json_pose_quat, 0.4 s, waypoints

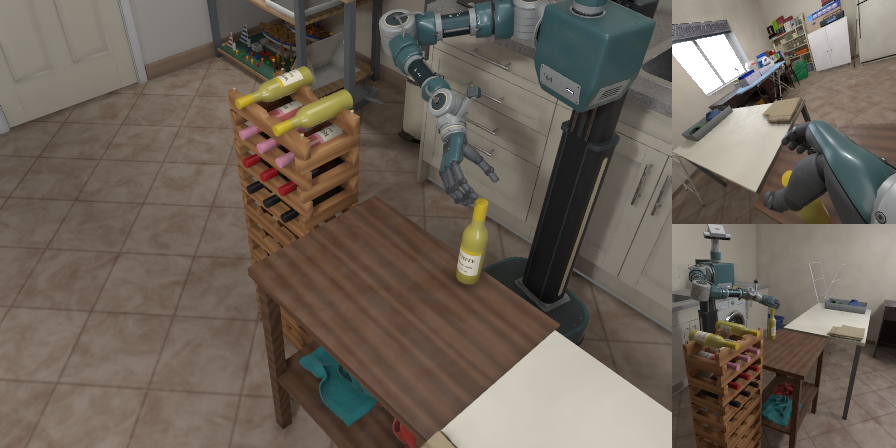R 451 165 288, -28 82 -50, 95 32 0, 73, tips 15 3 125, 21 91 126, 4 90 126, -13 91 122, -28 92 108. Base. Camera 1247 958 1146, -35 -66 -67, -88 48 -1
{"arm": {"position": [0.451, 0.165, 0.288], "rotation": [0.405, -0.503, -0.706, -0.292], "gripper": 0.073, "thumb": [0.015, 0.003, 0.125], "index": [0.021, 0.091, 0.126], "middle": [0.004, 0.090, 0.126], "ring": [-0.013, 0.091, 0.122], "little": [-0.028, 0.092, 0.108]}, "base": [0.000, 0.000, 0.000]}

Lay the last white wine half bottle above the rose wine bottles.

{"arm": {"position": [0.451, 0.165, 0.136], "thumb": [0.015, 0.002, 0.125], "middle": [0.004, 0.091, 0.126], "ring": [-0.013, 0.092, 0.122], "little": [-0.028, 0.093, 0.108]}}
